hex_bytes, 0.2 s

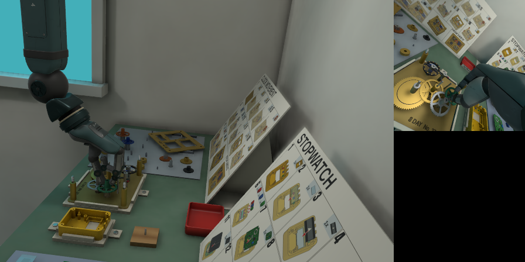R -163 373 676, 4 100 0, 99 -4 -15, 0, tips 15 35 124, 16 57 125, 7 44 67. Base. Camera 1230, 3 33 94, 100 -10 0

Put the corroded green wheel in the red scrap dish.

800808748800800800FEA8008008008008008008018017E2800800800
